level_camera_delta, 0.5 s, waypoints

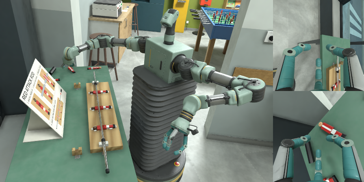R -533 796 1642, -34 70 63, 34 71 -61, 50, tips 0 -33 147, 28 17 147, -28 16 147. L 197 732 696, -44 70 -56, -43 -72 -55, 49, tips 0 32 147, 28 -16 147, -28 -16 147. Base. Camera 1695, 3 53 85, 100 -6 0

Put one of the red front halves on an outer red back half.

R524531541499485499501t500500500i500500500m499500500 L500499501500501500501t500500500i501500500m499500500 B500500501
